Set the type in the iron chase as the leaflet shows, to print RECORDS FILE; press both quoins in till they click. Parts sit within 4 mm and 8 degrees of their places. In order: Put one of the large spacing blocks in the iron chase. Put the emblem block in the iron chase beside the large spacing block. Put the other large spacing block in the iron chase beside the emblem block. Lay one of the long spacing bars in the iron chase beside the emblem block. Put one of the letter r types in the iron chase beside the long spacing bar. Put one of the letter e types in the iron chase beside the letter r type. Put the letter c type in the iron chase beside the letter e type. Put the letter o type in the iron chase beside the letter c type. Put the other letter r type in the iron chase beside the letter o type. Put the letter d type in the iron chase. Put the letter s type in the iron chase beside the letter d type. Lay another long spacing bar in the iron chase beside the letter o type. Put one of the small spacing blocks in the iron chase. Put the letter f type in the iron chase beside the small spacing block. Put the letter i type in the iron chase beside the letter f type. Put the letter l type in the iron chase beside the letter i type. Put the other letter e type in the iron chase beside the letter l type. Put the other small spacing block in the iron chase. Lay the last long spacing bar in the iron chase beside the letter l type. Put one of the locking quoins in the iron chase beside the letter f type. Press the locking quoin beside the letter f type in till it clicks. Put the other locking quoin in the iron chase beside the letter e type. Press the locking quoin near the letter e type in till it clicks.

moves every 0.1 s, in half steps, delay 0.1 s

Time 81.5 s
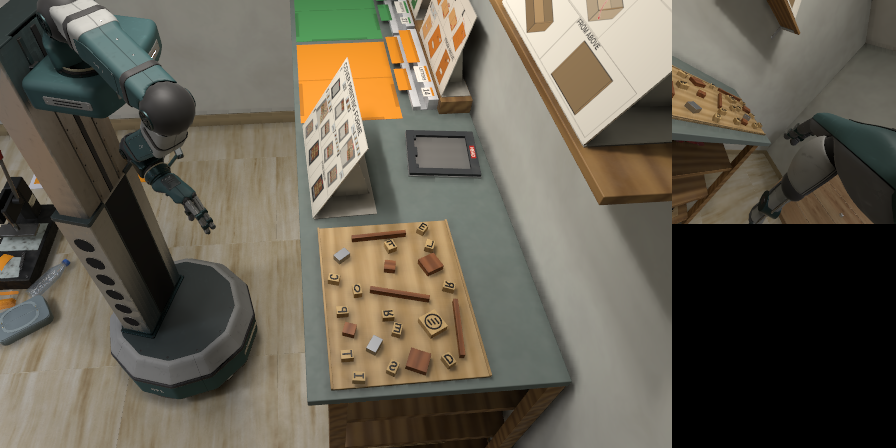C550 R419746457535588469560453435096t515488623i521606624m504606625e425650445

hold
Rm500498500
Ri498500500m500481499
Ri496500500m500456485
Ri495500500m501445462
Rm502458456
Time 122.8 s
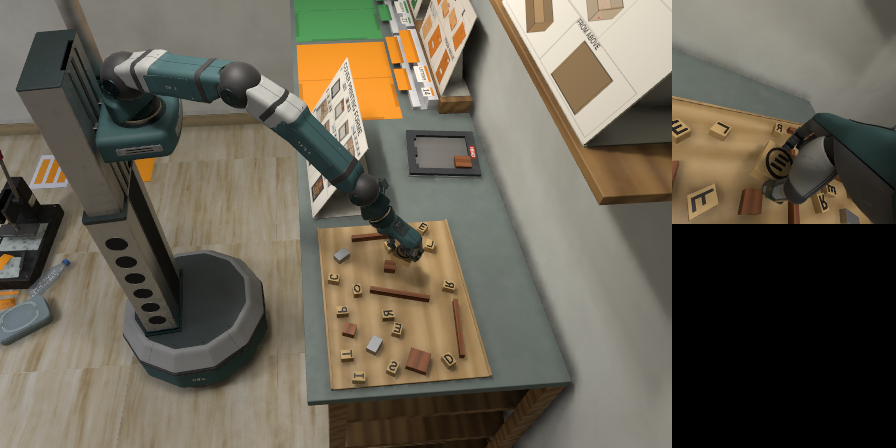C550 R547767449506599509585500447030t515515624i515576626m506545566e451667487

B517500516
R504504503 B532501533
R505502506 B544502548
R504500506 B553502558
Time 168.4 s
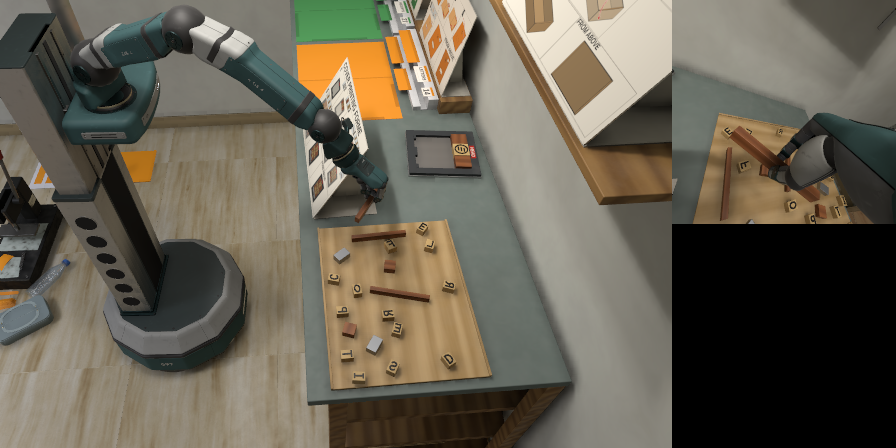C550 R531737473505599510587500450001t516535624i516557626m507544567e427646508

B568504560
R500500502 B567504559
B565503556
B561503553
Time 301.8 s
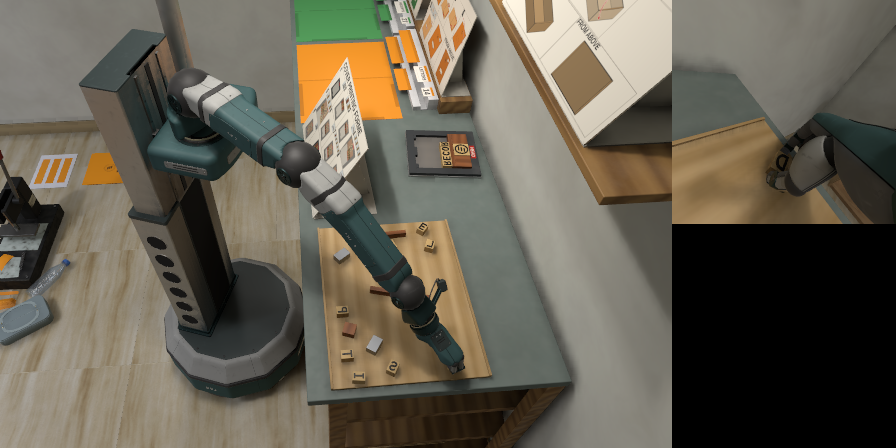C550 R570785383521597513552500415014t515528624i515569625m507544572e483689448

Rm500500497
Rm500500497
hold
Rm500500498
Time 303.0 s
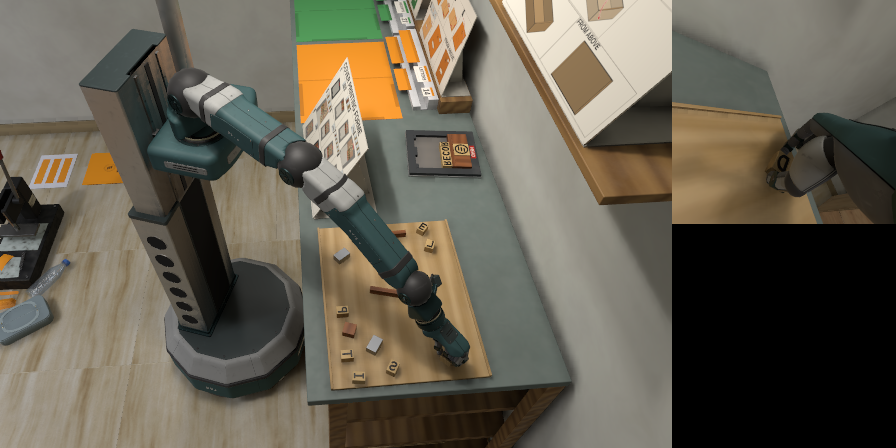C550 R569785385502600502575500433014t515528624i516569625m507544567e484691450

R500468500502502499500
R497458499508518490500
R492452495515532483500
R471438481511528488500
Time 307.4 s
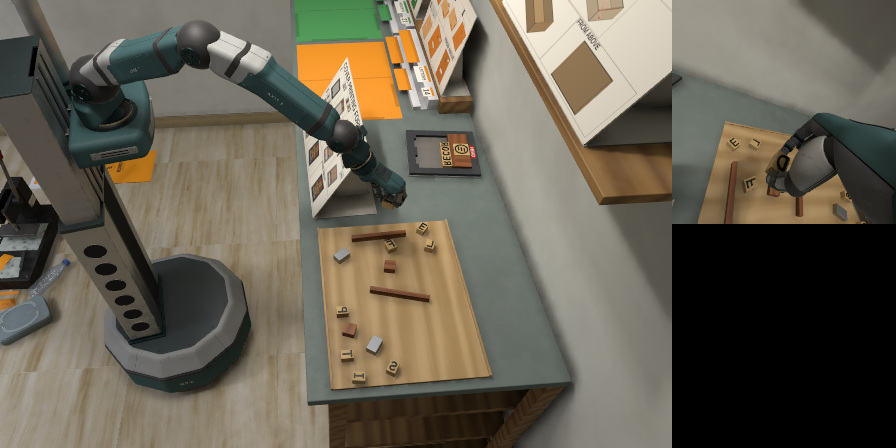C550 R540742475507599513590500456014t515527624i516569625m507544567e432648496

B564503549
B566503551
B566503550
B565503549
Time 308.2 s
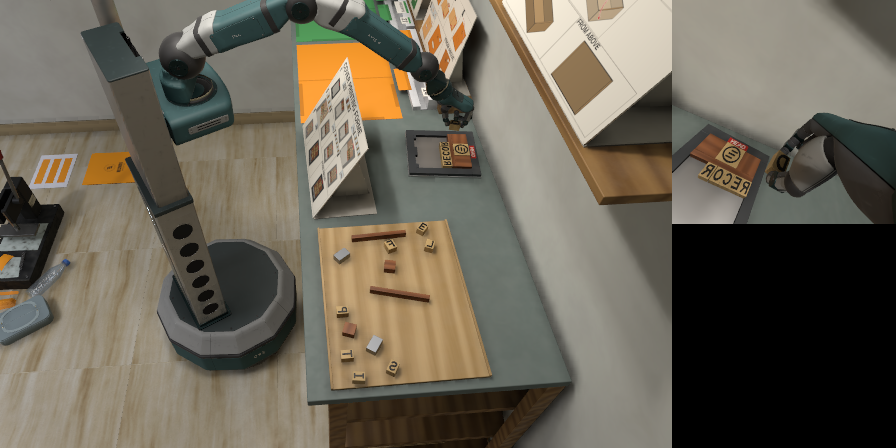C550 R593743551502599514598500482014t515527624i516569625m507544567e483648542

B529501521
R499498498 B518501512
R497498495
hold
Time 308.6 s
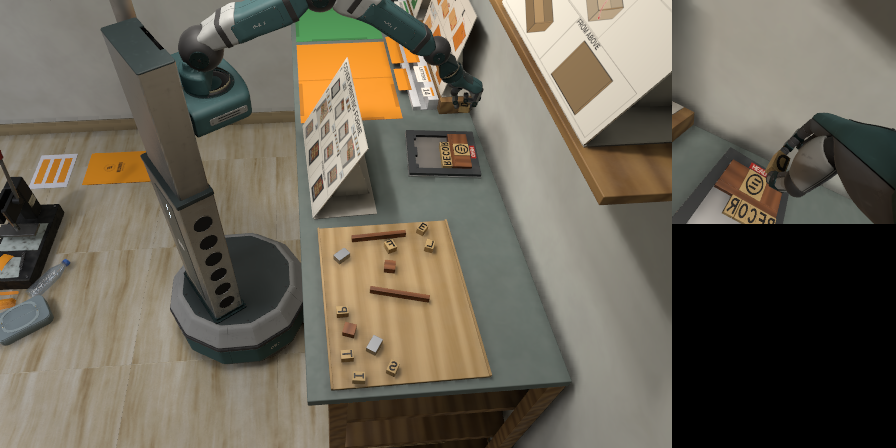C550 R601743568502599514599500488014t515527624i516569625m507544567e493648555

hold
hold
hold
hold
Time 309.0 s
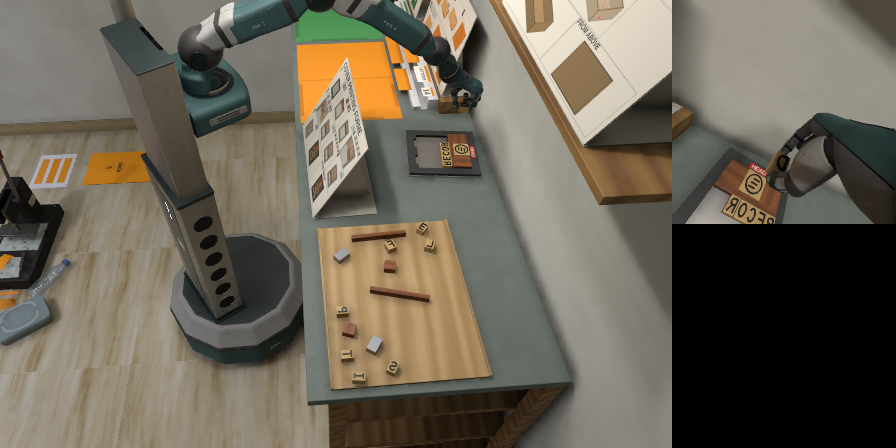C550 R601743568502599514599500487014t515527624i516569625m507544567e493648555

hold
R481546513500496500500t500506499i500493499m500500499
R464594529498494499500t501508499i501491498m500501498
R458614535498492499500m500501497
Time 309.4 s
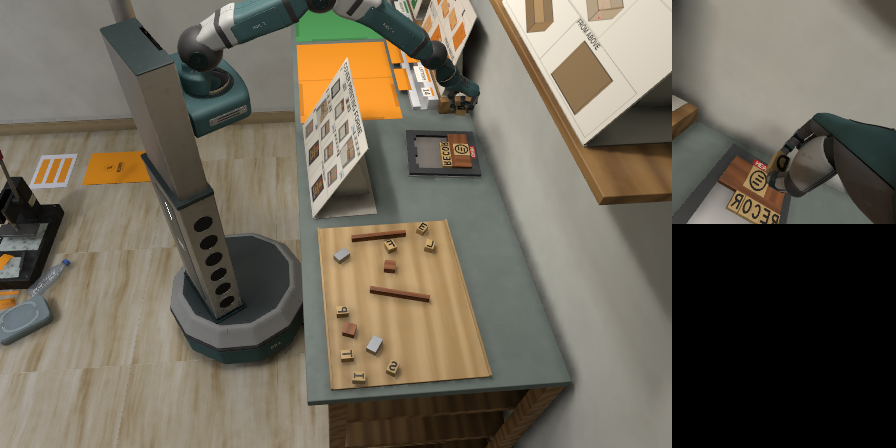C550 R598749569502599514599500489014t515527624i515568625m507544566e494649556

R458610533498492499500t501509498
R462602528500494500500m500500498
R470590522500496500500
R483556514
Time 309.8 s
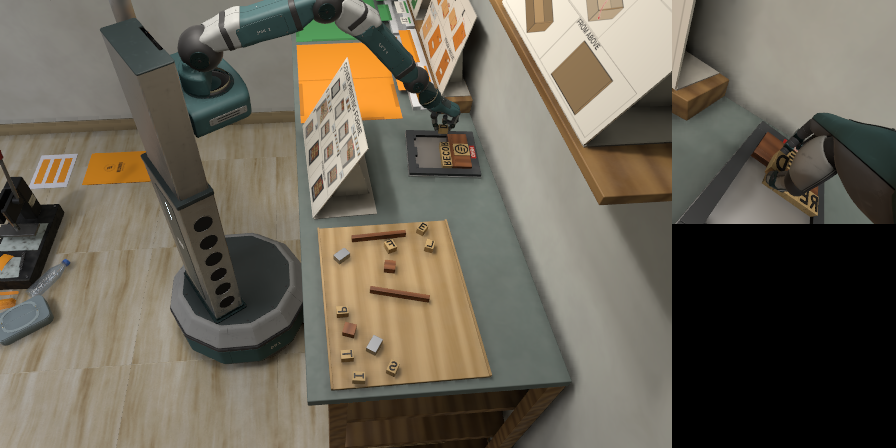C550 R590772576501599513600500494014t515528624i516568625m507545563e497658559

R494518506500498500500
R497500501
hold
hold
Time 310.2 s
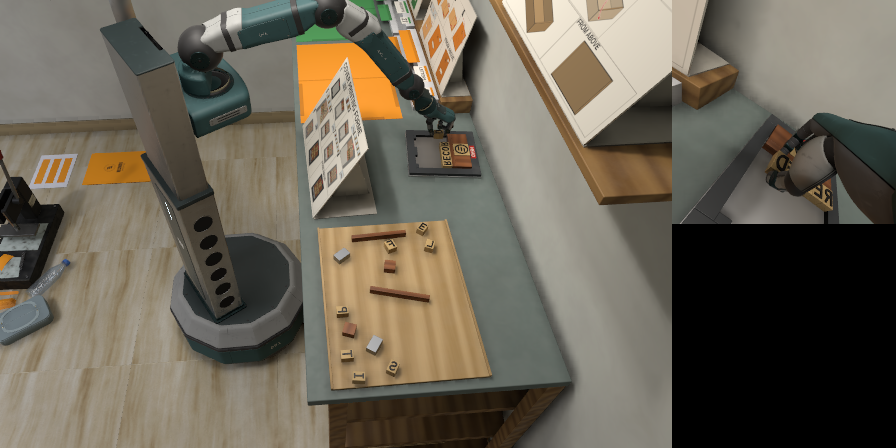C550 R588777577501599513600500495014t515528624i516568625m507545563e498662561

hold
R500512500
R502524501497498501500
R502530501497496503500
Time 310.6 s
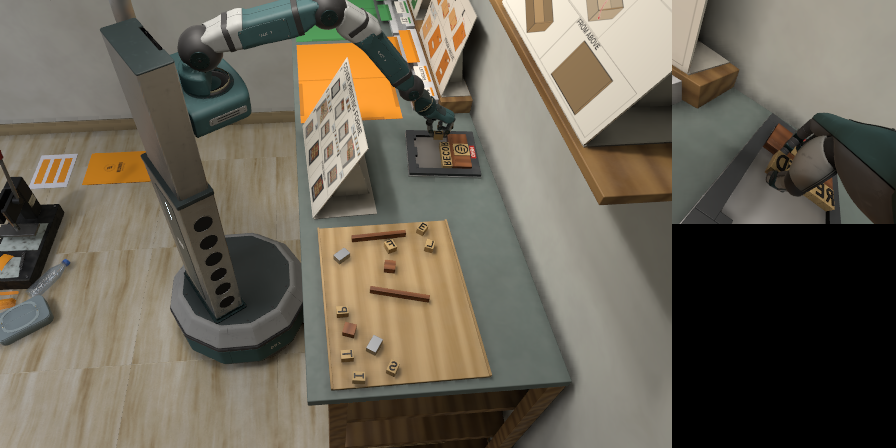C550 R588779577501599513600500495014t515528624i516568625m507545563e498663561

R501528498
R499522496497498501500
R499514496
R501506496
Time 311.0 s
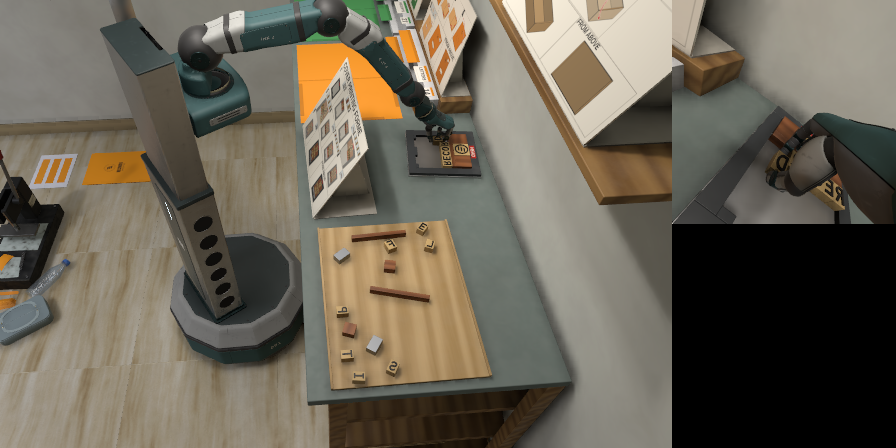C550 R588784576499599511600502498014t515528624i516568625m507545563e499668561

R499502496
R499500496
hold
hold
Rt500506499i501493499
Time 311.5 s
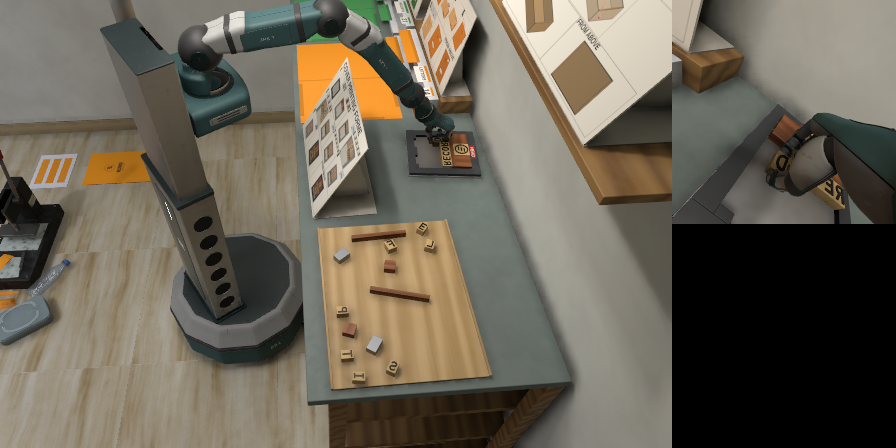C550 R588785576499599510600502497014t516528624i516568625m507545563e499668560

Rt500502500i500498500
Rt500499500i500501500
Rt500497500i500503500
hold
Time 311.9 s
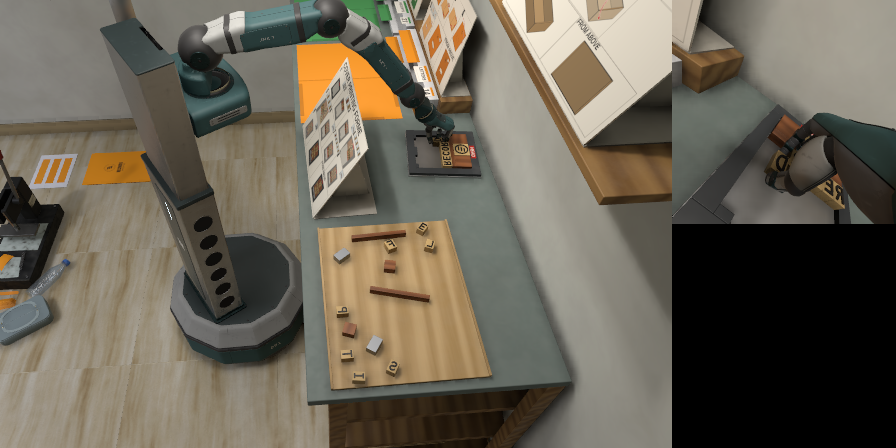C550 R588785576499599510600502497016t516526625i516569625m507545563e499668560

hold
Rt500498500i499500500m500499504
Rt500498500m500500506
Rm500500506
Rm499500506
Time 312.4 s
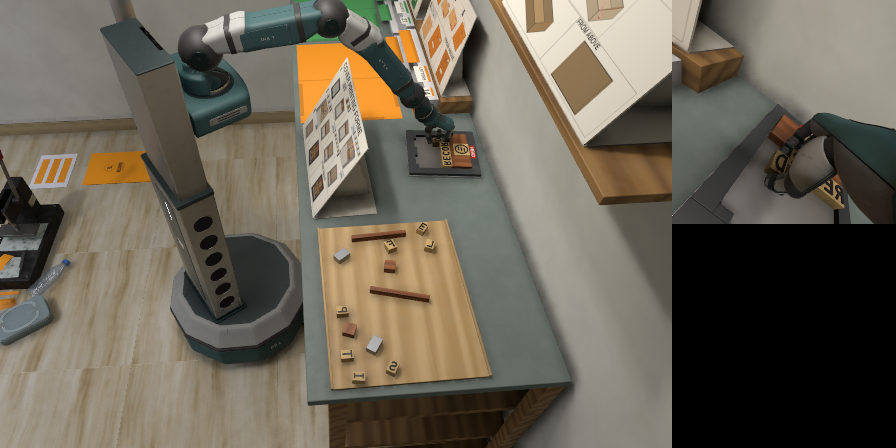C550 R588785575499599510600502497019t515523625i515571625m507544566e499668560

Rm500500502
R498500499m500500502
R498498499m500500502
R500488500m500499503
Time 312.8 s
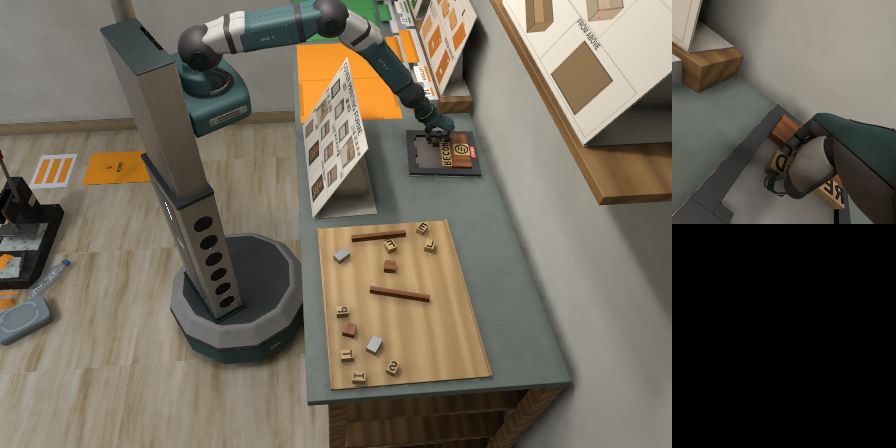C550 R588785575499599510600502497020t515523625i515571625m507544571e499668560

R500480500501502498500m500500502
R498476499m500500502
R496476501503502499500
R487482502501502503500
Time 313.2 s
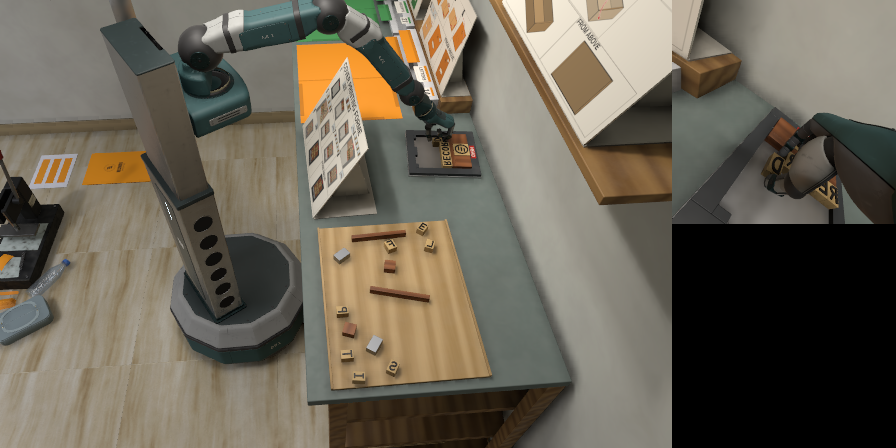C550 R588781575500599511600501497019t515523625i515571625m507543574e499665560

R477488501500500506500
R456496501499500510500
R441500502499500510500
R451508502
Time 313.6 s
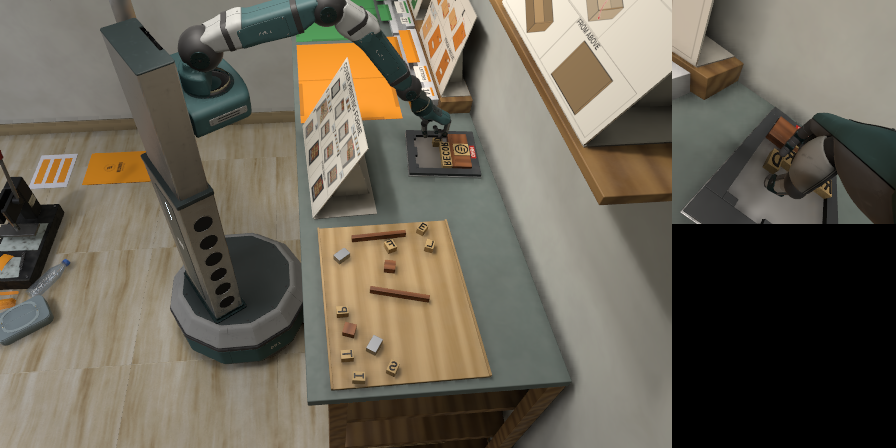C550 R582778576496599511600504496019t515523625i515571625m507543574e497659560

R472514502
R489522501
R498524499
R509516499500500500500
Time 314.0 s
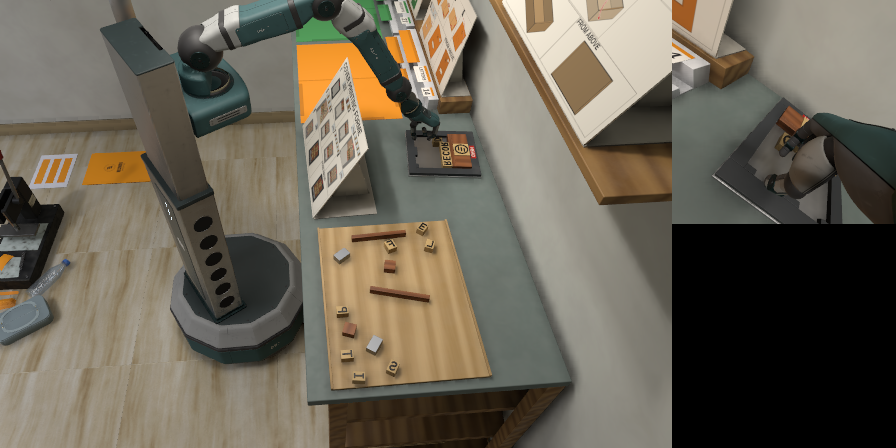C550 R575781576494599511600507496019t515523625i515571625m507543574e496657561

R515506498
R519500500i500501500
R521498500
R521498498
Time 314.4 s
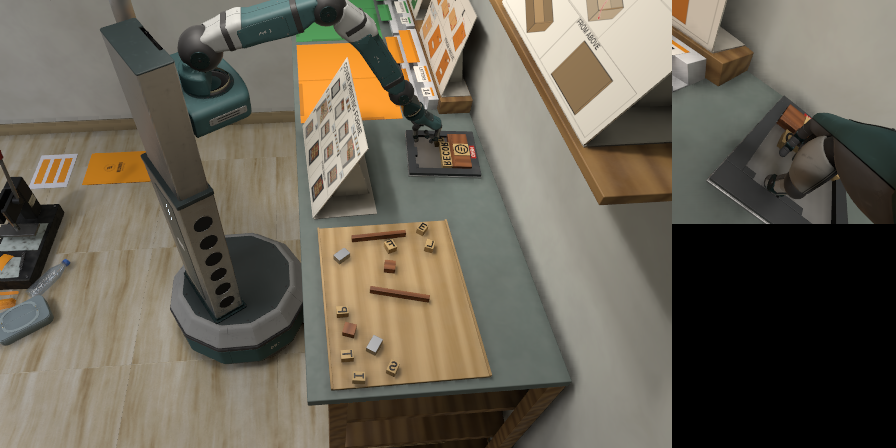C550 R578783576493599511600507496020t515523625i515571625m507543574e497661561

R520500498
R513500500500500500500
Ri500501500
hold
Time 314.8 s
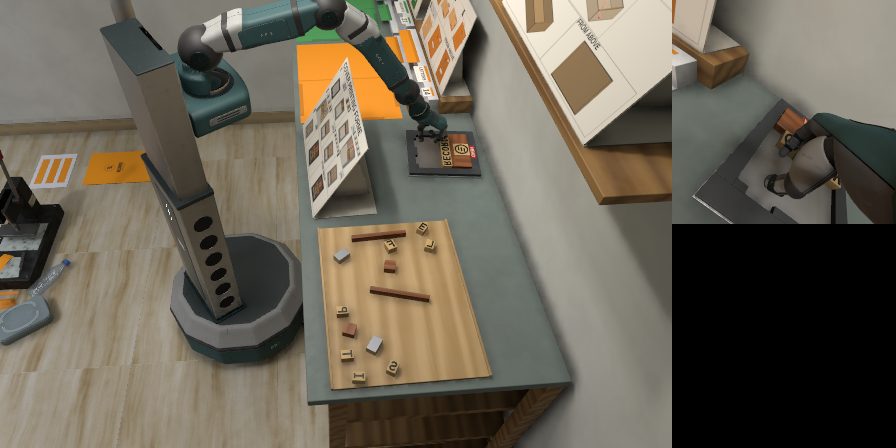C550 R581783576493599511600507496019t515523625i515569625m507543574e498663560

hold
R498496499i500504501
R496490501i499504501
R496474499
R500456494499500497500
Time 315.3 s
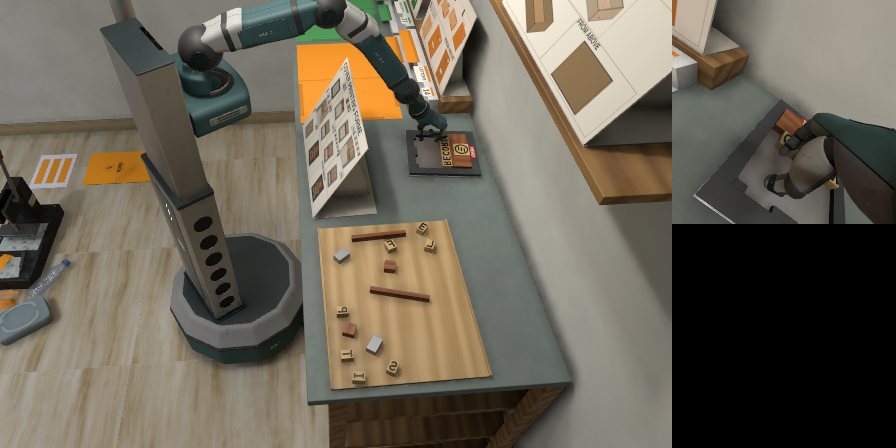C550 R581782576493599511600507496020t515523625i515572626m507543574e498662560

R502446467496500492500i500499500
R507446445493500487500
R505466458
R501490484499500497500
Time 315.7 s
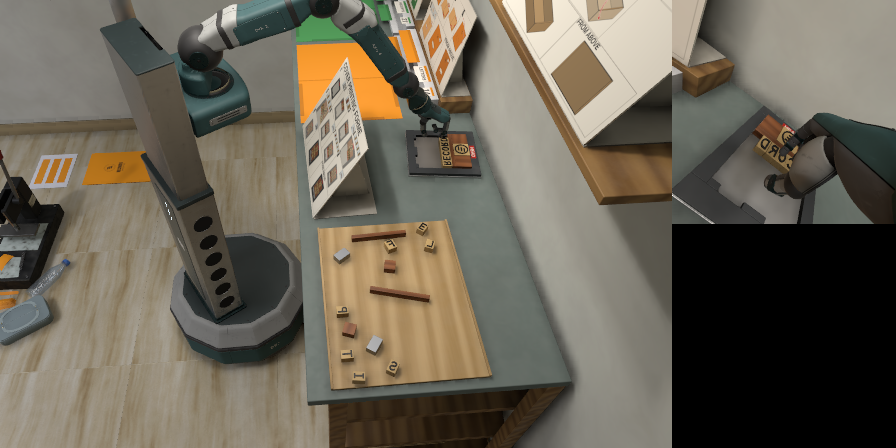C550 R582771568500600508600500496020t515522625i515572626m507543574e495653557

R501500498
hold
hold
hold
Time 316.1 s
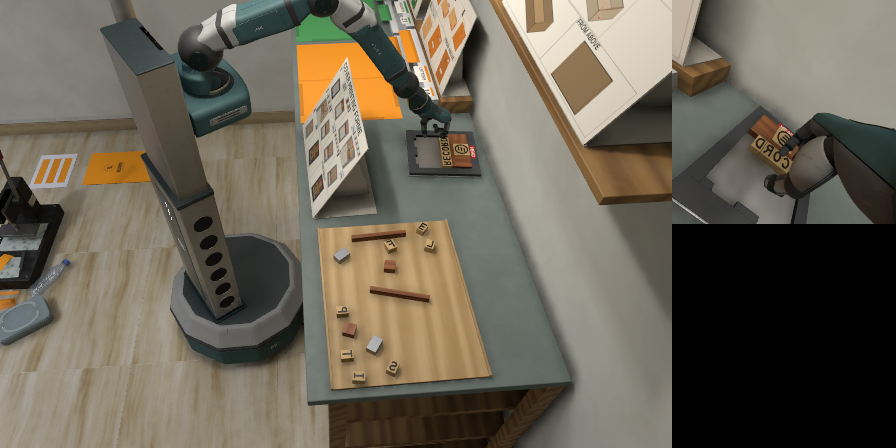C550 R582770567500600508600500496020t515522625i515572626m507543574e495652556

R529476503
R559452506
R569442507
R563446505
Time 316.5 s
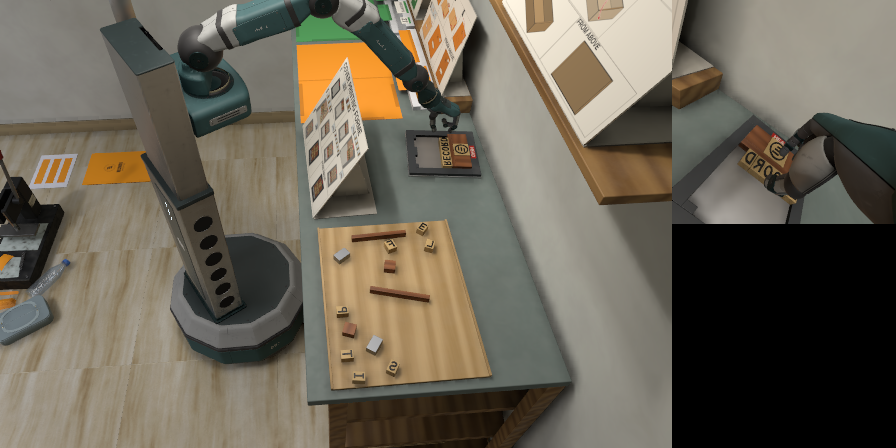C550 R590764568500600508600500496020t515522625i515572626m507543574e495653556

R541466504
hold
hold
hold
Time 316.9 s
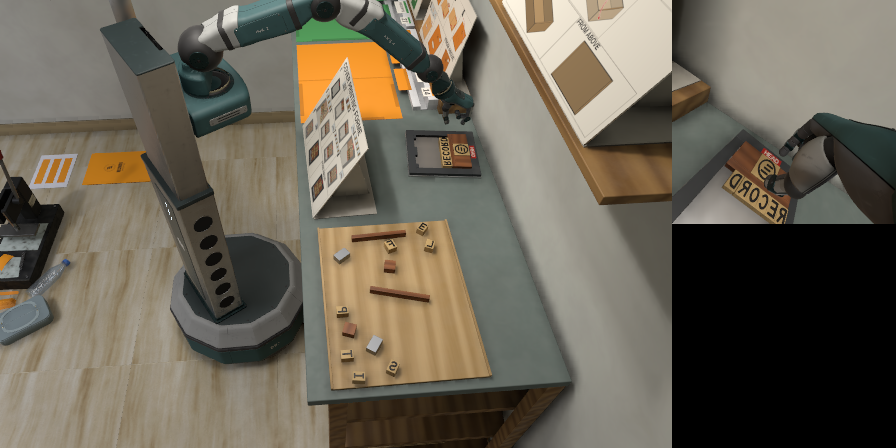C550 R597758569500600508600501496020t515522625i515572626m507543574e496655556

B496500496
B485500482
B469501467
R496494493 B455501458
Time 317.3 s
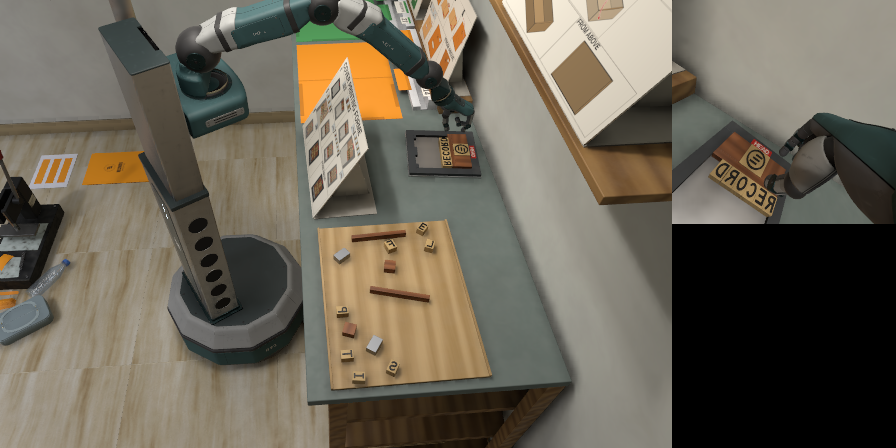C550 R595759556500600508600501491020t515522625i515572626m507543574e494655552

R495494495 B448501453
B448501450
B453501453
B464500464
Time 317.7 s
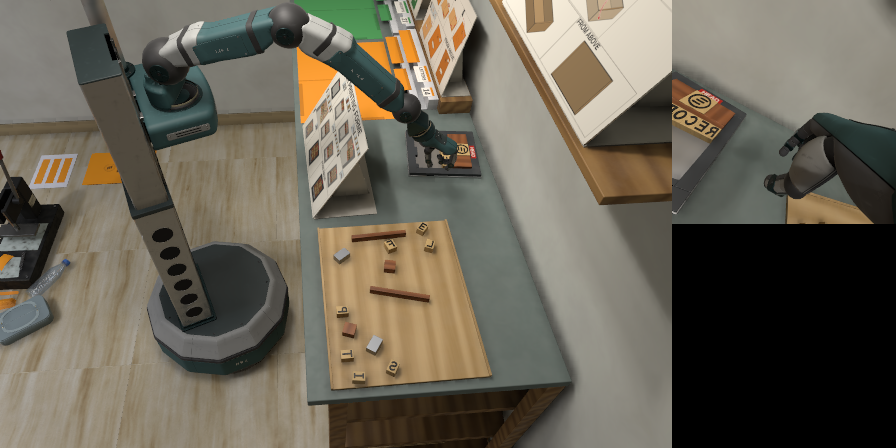C550 R575758514502600508597500475020t515522625i515572626m507543574e476655527

B480499481
R504502506 B496499493
B505499488
B511499472
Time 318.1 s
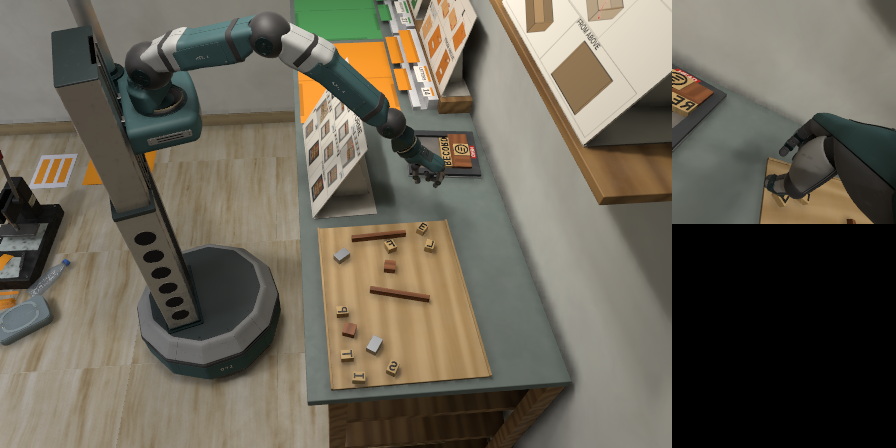C550 R567758502502600508595500470020t515522625i515572626m507543574e467655517

R498500494 B515498456
R500500496 B518498444
R502502498 B522497436
B525497431
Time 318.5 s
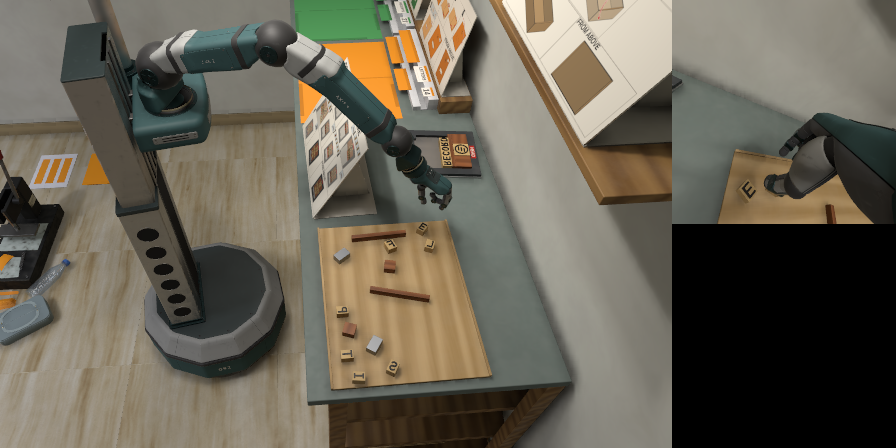C550 R569758478503600507591500458020t515522625i515572626m507543574e470655508

B527497427
B527497426
B527497426
B526497430
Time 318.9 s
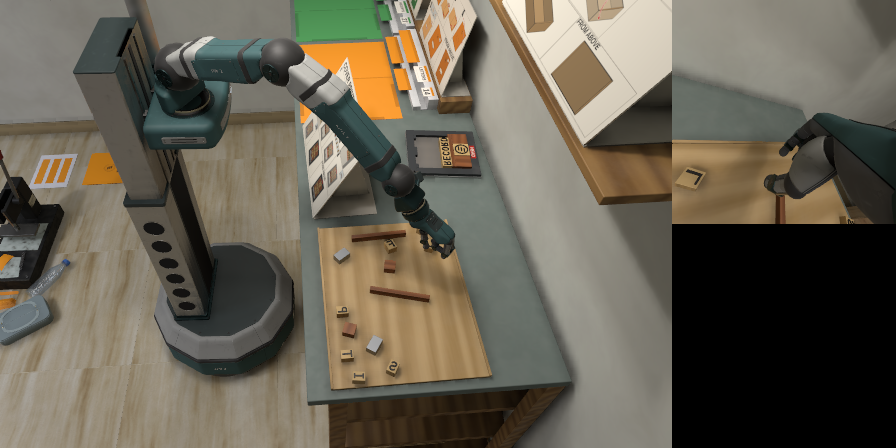C550 R564758439505600507579500439020t515522625i515572626m507543574e475655490

B524497436
B521498445
B517498455
R498498501 B513498466
